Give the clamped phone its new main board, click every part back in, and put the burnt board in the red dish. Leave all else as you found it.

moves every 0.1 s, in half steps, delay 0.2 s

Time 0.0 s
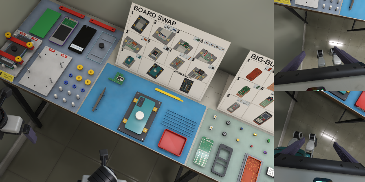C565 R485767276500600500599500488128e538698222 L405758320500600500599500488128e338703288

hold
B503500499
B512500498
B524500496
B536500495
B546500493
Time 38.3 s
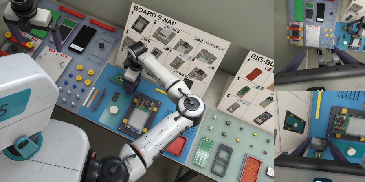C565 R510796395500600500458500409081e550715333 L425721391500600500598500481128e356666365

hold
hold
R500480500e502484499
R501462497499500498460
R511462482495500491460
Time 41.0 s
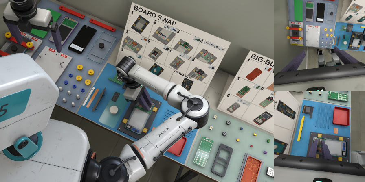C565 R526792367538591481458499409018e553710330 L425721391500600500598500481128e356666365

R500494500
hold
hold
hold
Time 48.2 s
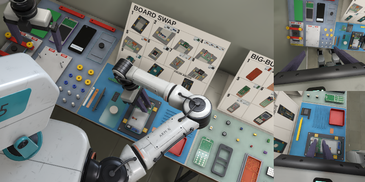C565 R525788366538591482457500410024e553708329 L425721392500600500598500481128e356665365

R500514500
R500512500
hold
hold
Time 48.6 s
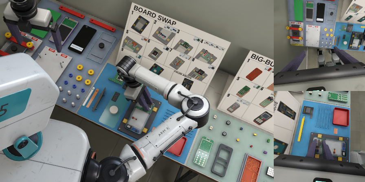C565 R526792367538591482458500409024e553710330 L425721391500600500598500481128e356665365

R500502500500500500476
hold
hold
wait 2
R500502500
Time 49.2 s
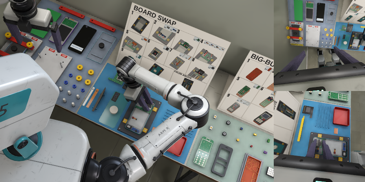C565 R526792367539590482458500409018e553710330 L425721391500600500598500481128e356665365

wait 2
R500500500495500503500
R500498500490500506500
R500498500
hold
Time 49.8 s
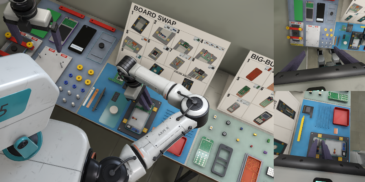C565 R526792367536591478458495410018e552710330 L425721391500600500598500481128e356665365

R499500498
R498500497
R498500497
R497500495502500499500
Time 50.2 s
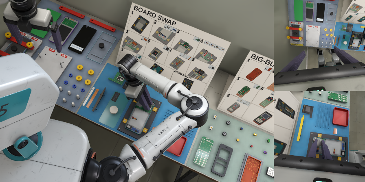C565 R526792367536591478458495410018e552710330 L425721391500600500598500481128e356665365

R498500492
R497500490
R495500487498500501500
R494500485
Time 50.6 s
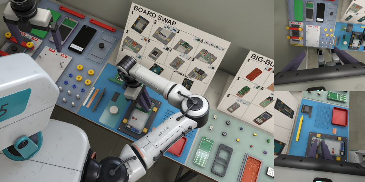C565 R525792365537591479458496409018e553710330 L425721391500600500598500481128e356665365

R492500486498500501500
R492500486497500502500
R494500485494500501500
R494498485494500501500
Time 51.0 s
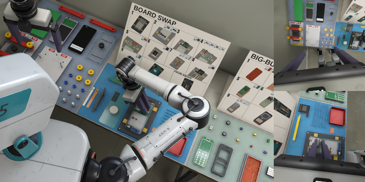C565 R524792362536591477458494409018e553710329 L425721391500600500598500481128e356665365

R494496490497500502500
R497492495
R499486498498500501500
R499480503
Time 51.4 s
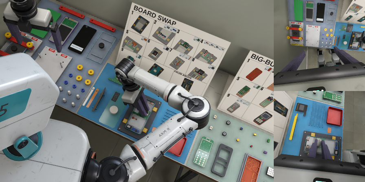C565 R523791360535590475458491410018e553710329 L425721391500600500598500481128e356665365

R503478521502500499500
R507480540505500497500
R510486563505500497500
R512494583507500496500
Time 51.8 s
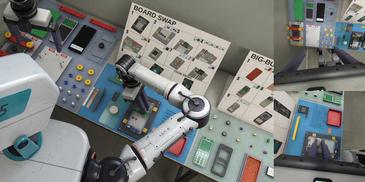C565 R524787364535590476458492410018e552708330 L425721391500600500598500481128e356665365

R513504587507500496500e467496535
R512514583508500498500e463498537
R511522565508498498500e472506527
R508528542507498496500e482516517
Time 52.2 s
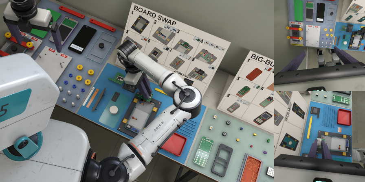C565 R526787382537590479457496410018e545708338 L425721391500600500598500481128e356666365

R503530521
R499528507
R500520500
R500512500
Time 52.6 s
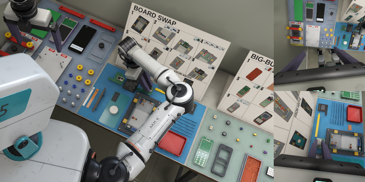C565 R527793388539590481458499409018e542711341 L425721391500600500598500481128e356666365

R500506500501500502500
R500504500501500502510
R500502500500500500506
hold
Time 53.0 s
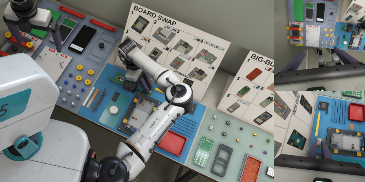C565 R527795388538591482458500409018e542712341 L425721391500600500598500481128e356666365

hold
hold
hold
hold
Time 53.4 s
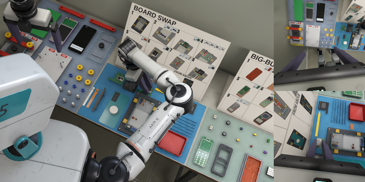C565 R527795388538591482458500409024e542712341 L425721391500600500598500481128e356666365

hold
R499480498
R496462500
R478462510
R457472517
R431484528
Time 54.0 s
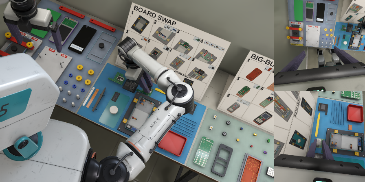C565 R526790388538591482458500409024e541709342 L425721391500600500598500481128e356666365

R413494533
R405502535
R410508535
R429516529
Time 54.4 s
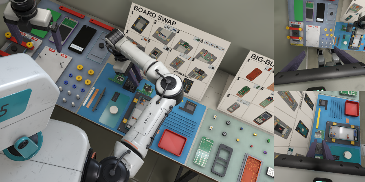C565 R510787395538590482458500409024e527710351 L425721391500600500598500481128e356666365

R449522520
R474514510
hold
hold
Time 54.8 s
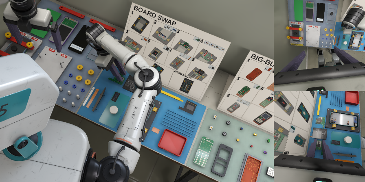C565 R496790401539590481458499409024e515713356 L425721391500600500598500481128e356666365

hold
R500508500
R500514500
R500516500500502500500
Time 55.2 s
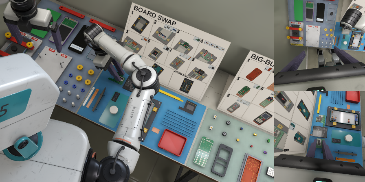C565 R496790401538591482458500409024e515713356 L425721391500600500598500481128e356666365

R500512500
hold
hold
R500502500500500500476
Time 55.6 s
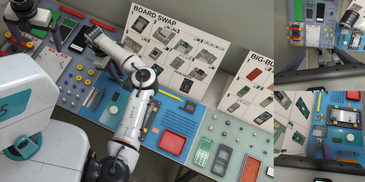C565 R495793401538590482457500410024e515715356 L425721391500600500598500481128e356666365

hold
hold
hold
hold
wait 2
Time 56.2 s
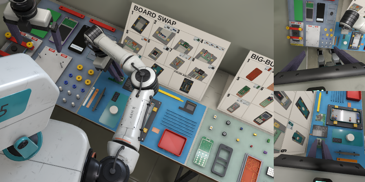C565 R495793401539590482457500410018e515715356 L425721391500600500598500481128e356666365

hold
R500498500
R500492500
R500484500
R502478496
R516474479498500501500
R529474458497500502500
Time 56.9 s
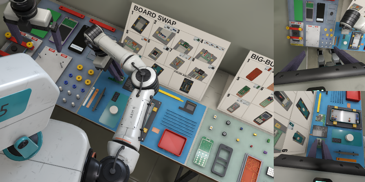C565 R495791401538591482457500410018e516713356 L425721391500600500598500481128e356666365

R543480434495500503500
R554486417495500503500
R560492411492500502500
R562496410492500502500e577490445
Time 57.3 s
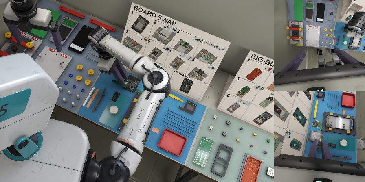C565 R503786389537591480458498409018e532709348 L425721391500600500598500481128e356666365

R562504410492500502500e575488437
R558508412492500502500e566498438
R548514427
R537518447494502501500
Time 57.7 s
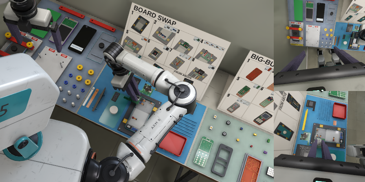C565 R516786369535591477458494409018e549708334 L425721391500600500598500481128e356666365

R519512473
R505504493
hold
hold
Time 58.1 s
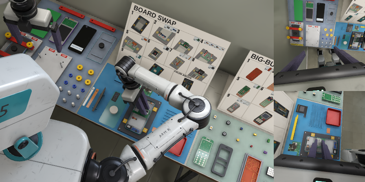C565 R523788360534590474458490410018e553709329 L425721391500600500598500481128e356666365

R500508500
R500514500
R500514500
R500510500
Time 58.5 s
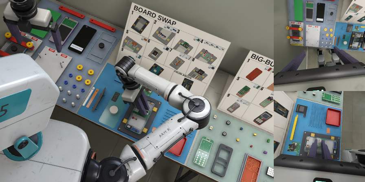C565 R523790360534590474458490410018e553710329 L425721391500600500598500481128e356666365

R501506502
R503504505
R505502509
R506500510
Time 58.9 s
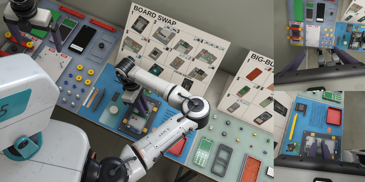C565 R523792360534590474458490410018e553710329 L425721391500600500598500481128e356666365

R507500512502500499500
R507500512503498498500
R508500514503498498500
R508500514503500498500
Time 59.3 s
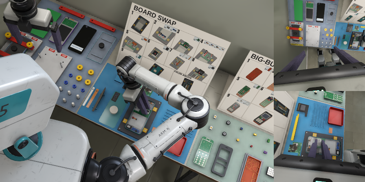C565 R524792363535590475458491410018e553710330 L425721391500600500598500481128e356666365

R508502514503500498500
R507502512505500497500
R507502508
R506500506502500499500
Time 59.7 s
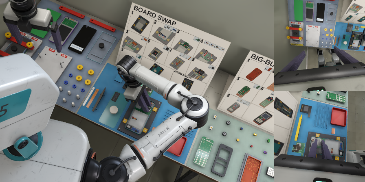C565 R526792366536590477458494409018e552710330 L425721391500600500598500481128e356666365

R506500506502500499500
R506500506502500499500
R504502502505500497500
R503502501507500496500
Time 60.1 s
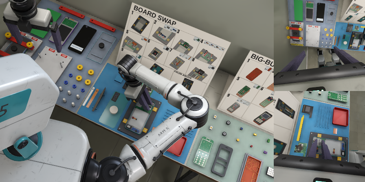C565 R526792367537591479458496409018e552710330 L425721391500600500598500481128e356666365

R503502501505500497500
R500502500502500499510
R500502500502500499506
hold
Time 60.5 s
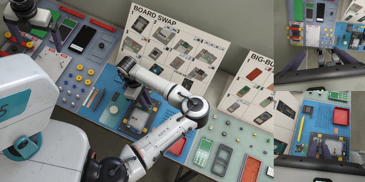C565 R526792367538591482457500410018e553710330 L425721391500600500598500481128e356666365

hold
hold
hold
hold
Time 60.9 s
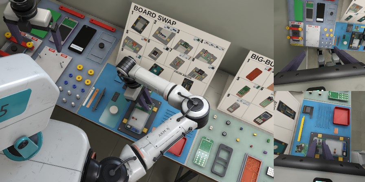C565 R526792367538591482457500410023e553710330 L425721391500600500598500481128e356666365

hold
R500492500
R502484499500500500476
R510482501
R517486502
R520492503
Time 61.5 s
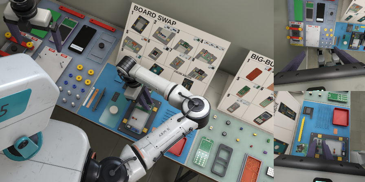C565 R527790367538591482458500409024e554709329 L425721391500600500598500481128e356666365

R520498503
R520502503
R517506502
R510510501
